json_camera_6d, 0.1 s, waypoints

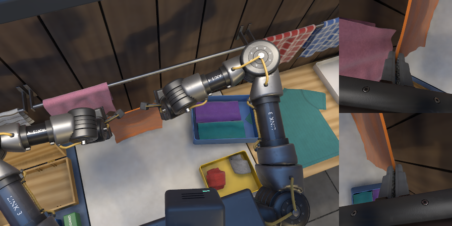R -46 -41 995, -31 -7 95, -27 -95 -17, 3. L -244 23 966, -5 -16 99, 28 95 17, 4. Camera 1284, 0 -42 -91
{"right": {"position": [-0.046, -0.041, 0.995], "rotation": [-0.909, 0.311, -0.277, -0.273, -0.948, -0.166], "gripper": 0.003}, "left": {"position": [-0.244, 0.023, 0.966], "rotation": [0.960, -0.280, 0.002, 0.276, 0.947, 0.166], "gripper": 0.004}}

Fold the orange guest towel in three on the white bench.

{"right": {"position": [-0.046, -0.040, 0.995], "rotation": [-0.909, 0.311, -0.277, -0.272, -0.947, -0.168], "gripper": 0.000}, "left": {"position": [-0.244, 0.022, 0.965], "rotation": [0.960, -0.281, 0.002, 0.276, 0.946, 0.168], "gripper": 0.006}}
